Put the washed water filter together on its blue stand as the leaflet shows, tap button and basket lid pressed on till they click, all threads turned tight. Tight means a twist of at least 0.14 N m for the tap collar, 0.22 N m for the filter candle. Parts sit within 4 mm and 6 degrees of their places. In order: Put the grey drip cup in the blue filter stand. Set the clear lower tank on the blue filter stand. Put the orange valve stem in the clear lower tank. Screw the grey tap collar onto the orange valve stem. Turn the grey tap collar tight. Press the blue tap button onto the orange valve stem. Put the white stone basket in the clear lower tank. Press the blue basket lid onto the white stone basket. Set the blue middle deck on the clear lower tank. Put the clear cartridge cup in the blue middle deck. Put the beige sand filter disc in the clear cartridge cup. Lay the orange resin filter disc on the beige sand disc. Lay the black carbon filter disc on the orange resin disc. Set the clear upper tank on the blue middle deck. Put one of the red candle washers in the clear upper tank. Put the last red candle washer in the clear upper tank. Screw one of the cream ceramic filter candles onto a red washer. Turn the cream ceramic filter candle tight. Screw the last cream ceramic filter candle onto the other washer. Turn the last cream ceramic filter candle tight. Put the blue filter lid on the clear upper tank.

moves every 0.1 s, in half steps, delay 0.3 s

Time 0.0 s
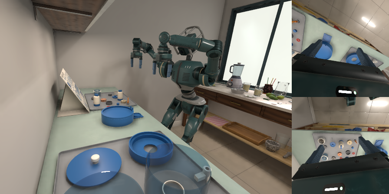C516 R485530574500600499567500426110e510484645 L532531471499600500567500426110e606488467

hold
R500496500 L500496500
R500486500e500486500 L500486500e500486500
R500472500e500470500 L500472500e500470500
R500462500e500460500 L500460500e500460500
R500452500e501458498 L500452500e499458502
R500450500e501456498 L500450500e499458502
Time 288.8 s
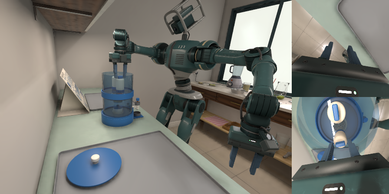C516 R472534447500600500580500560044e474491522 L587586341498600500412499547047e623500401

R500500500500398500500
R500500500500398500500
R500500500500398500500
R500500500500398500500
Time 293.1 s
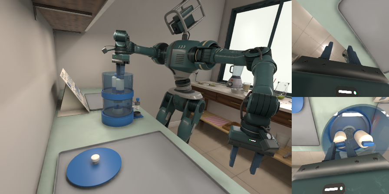C516 R471535447499600498437501577030e473491522 L588586342498600499412499547047e622500401

hold
R500534500504504497500
hold
R500532500504504497500
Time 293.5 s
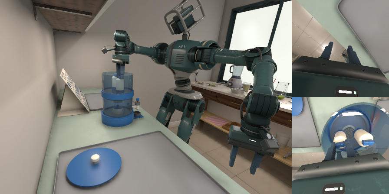C516 R472536447499600498441501580030e473491522 L588585342498600499412499547047e622500401

R500534500504506497500
hold
R500534500502504496500
R500534500502506496500
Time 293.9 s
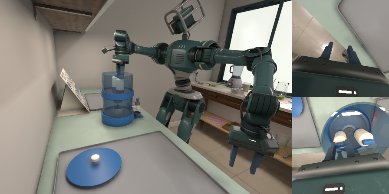C516 R471536447499600498442501582030e473491522 L588585342498600499412499547047e623500401

hold
R500534500503504499500
R496502498500500500500
hold
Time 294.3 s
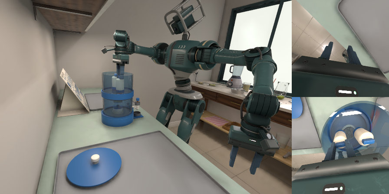C516 R471536447499600498445501583030e473491522 L588585342498600499412499547047e623500401

hold
hold
hold
R500504500500498500512
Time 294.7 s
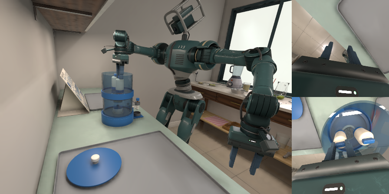C516 R471536447499600498445501584030e473491522 L587586341498600500412499547047e623500401

hold
R500504500
hold
R500490500
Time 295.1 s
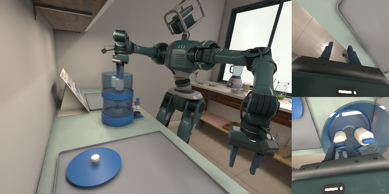C516 R471535447499600498445501583032e473491522 L587586341498600500412499547047e623500401

R500470500
R501456507501502498500
R502454522
R500464546501504498488
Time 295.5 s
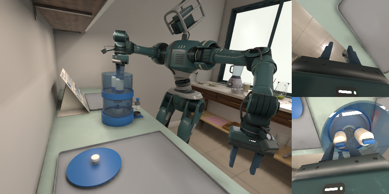C516 R471535447499600498444501583042e473491522 L587586341498600500412499547047e623500401

R500482575501506498500
R498498595501508498500e452498590
R498504604503510499500e458490600
R499504605503510499500e466494598
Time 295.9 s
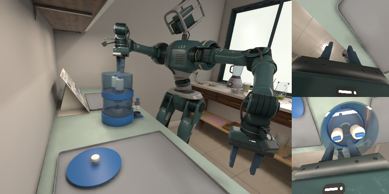C516 R471526452500600499446501584042e471487526 L587586341498600500412499547047e623500401

R501504606501508498500
R500512603501508498500
R499528600503508499500
R500544596503508499500
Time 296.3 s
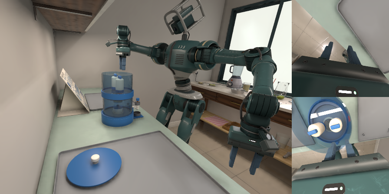C516 R471526477500600499452501588030e460486553 L587586341498600500412499547047e623500401

R499558589501508498500
R499566584501508498500
R500566582501506498500
R501566581500506500500
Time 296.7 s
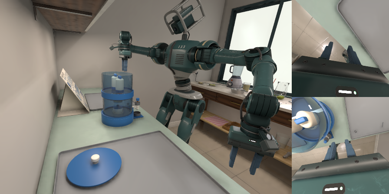C516 R471531496500600499457500590030e459490569 L587586341498600500412499547047e622500401

R501566581502506501500
R498566581502508501500
R499564580500508500500
R500562578500506500500
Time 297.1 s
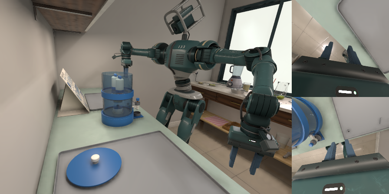C516 R471548517500600499463501593030e463499594 L587586341498600500412499547047e623500401

R499556572500506500500
R500548562
R501536544500504500500
R499522527
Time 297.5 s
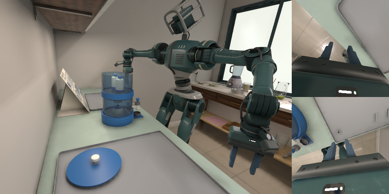C516 R471560532500600499467500595030e469501608 L587586341498600500412499547047e623500401

R499508511
R501502503
hold
hold
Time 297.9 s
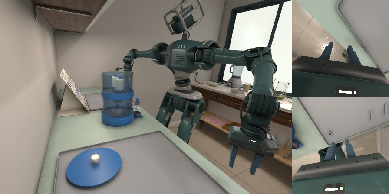C516 R470569543500600499470501595030e476502617 L587586341498600500412499547047e623500401

B500501498
B499503492
B498507482
B497511471
B496514462
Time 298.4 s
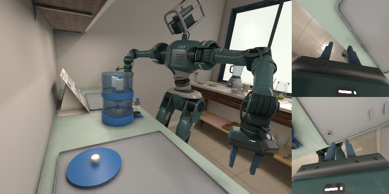C516 R471569543500600499470500596030e477502618 L587586341498600500412499547047e622500401

B496517453
B495520445
B495523439
B494525433
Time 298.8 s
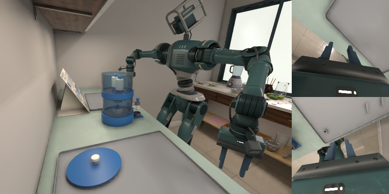C516 R477569551500600499480500598030e493502625 L572586338498600500417499555047e611500392

B494527428
B494528424
B494529423
B493529422
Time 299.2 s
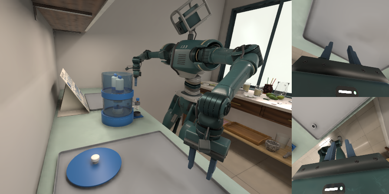C516 R489569562499600499497501600030e514502632 L547586336498600500427499569047e597500384

B493529423
B494528425
B494527428
B495525433
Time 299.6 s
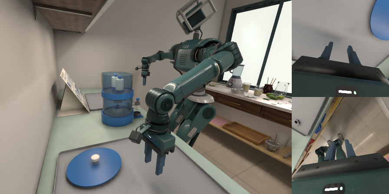C516 R509569574499600500521501598030e550502636 L512586340499600500446499584047e571500375

B495523438
B495520445
B495517453
B496514462
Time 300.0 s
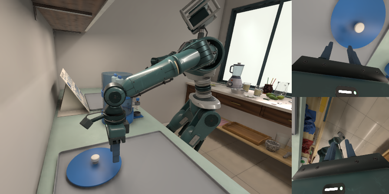C516 R532569580499600500544501590030e590502629 L477586354499600501468499595047e541500373

B498511471
B499507481
B499503491
hold
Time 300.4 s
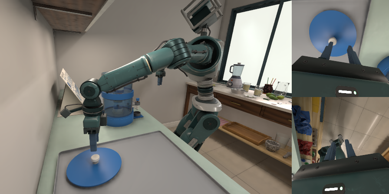C516 R544569582499600500555501583030e605502624 L461586364499600501480499598047e529500374

hold
hold
hold
hold
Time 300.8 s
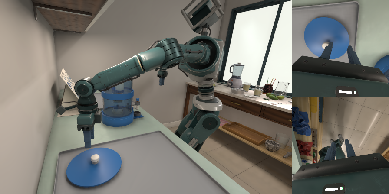C516 R547569582499600500558501581030e610502622 L456586367499600501484499599047e525500375

L513498484500498500500
L526498466500496500500
L530498457500494500500
L530500457500494500500
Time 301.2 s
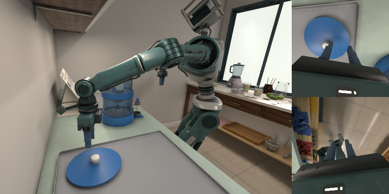C516 R547569582499600500558500581030e610502622 L457586367499600501484499599047e525500375

L525506468500494500500
L515512481
L507514492
L501510498
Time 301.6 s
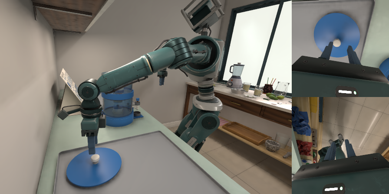C516 R547569582499600500558500581030e610502622 L463586358499600501479499598047e531500370

hold
L500502500
hold
hold
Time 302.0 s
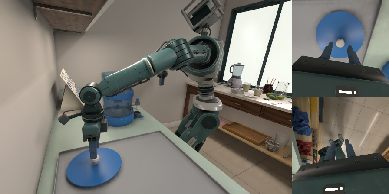C516 R547569582499600500558500581030e610502622 L465588356499600501479499598047e532501370

hold
L500516500498500499500
L500532500
L501538498
L500536500
L500526500
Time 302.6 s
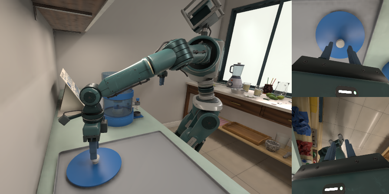C516 R547569582499600500558500581030e610502622 L465590356499600500479499598047e531501370

L500516500
L500508500
hold
L500500500
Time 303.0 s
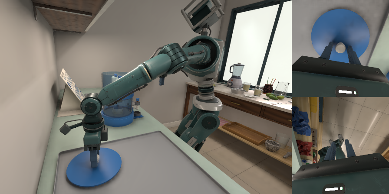C516 R547569582499600500558500581030e610502622 L465597356499600500479500598047e528505373

L500500500498500499460
L500500500498500499460
L500500500500500500460
L500500500500500500467
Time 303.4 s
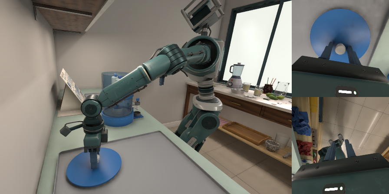C516 R547569582499600500558500581030e610502622 L465598356499600500478500598047e527505373

hold
hold
hold
hold
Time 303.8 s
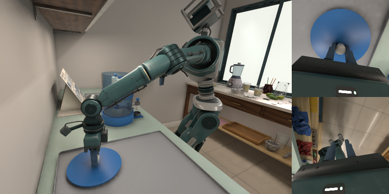C516 R547569582499600500558500581030e610502622 L465598356499600499479501598029e527505373

L500478500
L500454500
L501428503
L501412510
L502406526503500499500
L501408544
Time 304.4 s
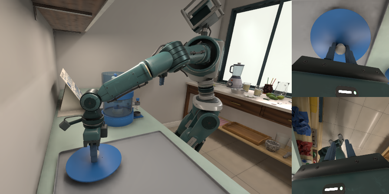C516 R547569582499600500558500581030e610502622 L465589356499600499479501598029e531501370

L500412557
L499414564500502500500
L500414566
L501416564
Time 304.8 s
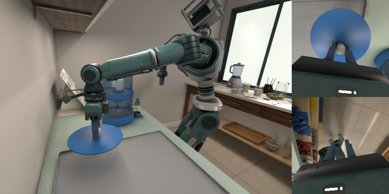C516 R547569582499600500558500581030e610502622 L465569365499600500479500598029e538497366

L500416566
L500416566e488476509
L500416566
L500414566503502499500
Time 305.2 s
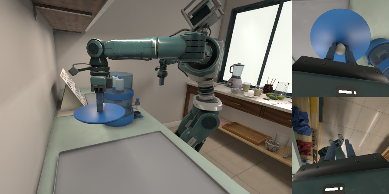C516 R547569582499600500558500581030e610502622 L465552377499600500479500598029e540495365

L503416565
L501420569
L499442580
L501470594500502500500
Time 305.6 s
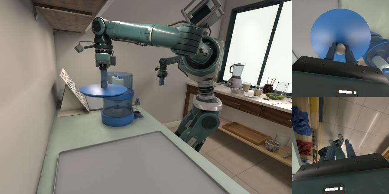C516 R547569582499600500558500581030e610502622 L465533392499600501480499598029e536490367

L500488603e464472533
L501496606e461470538
L501498606500502500500e462474540
L501500606
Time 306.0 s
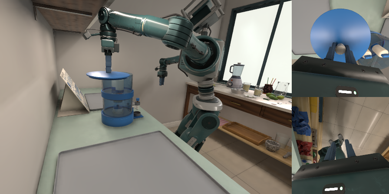C516 R547569582499600500558500581030e610502622 L466523411499600501481499598029e530485372

L503498602
L503498598
L500498582500502500500
L499498564
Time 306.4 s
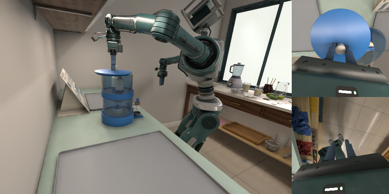C516 R547569582499600500558500581030e610502622 L466522435499600501482499598029e521479382

L501500544
L501500528
L501498519
L500498512
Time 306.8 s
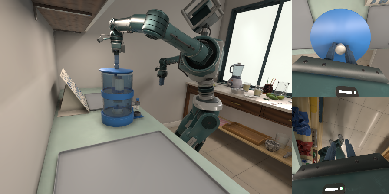C516 R547569582499600500558500581030e610502622 L466522452500600500483500598029e512475394

L499500506
hold
hold
hold
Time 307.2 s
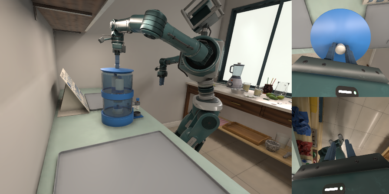C516 R547569582499600500558500581030e610502622 L466522455499600500483499598029e511475395

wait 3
L502500501
L502504501
L501508503498500499500
L501510503
L502508501
L502508501
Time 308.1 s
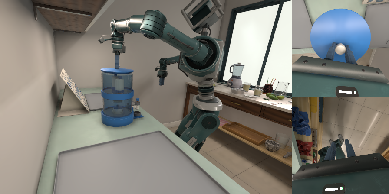C516 R547569582499600500558500581030e610502622 L466523455499600501483499598029e511475396

L500508500
L500508500
L502508501
L502508501
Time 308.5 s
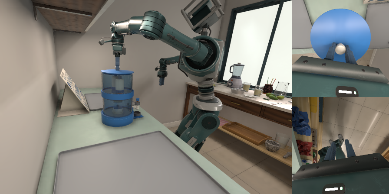C516 R547569582499600500558500581030e610502622 L466525456500600500483500598029e511476396

L500506500
L500504500
L500500500
hold
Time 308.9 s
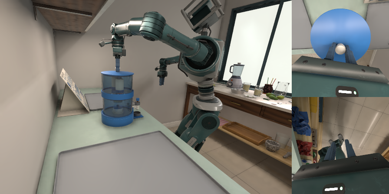C516 R547569582499600500558500581030e610502622 L466527456500600500483500598029e511476396

hold
hold
hold
hold
L500500500501500498527
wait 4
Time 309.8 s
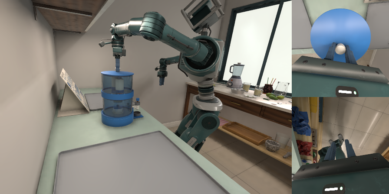C516 R547569582499600500558500581030e610502622 L466527456500600500483500598034e511477396

hold
L504496500
L517484502
L537476507
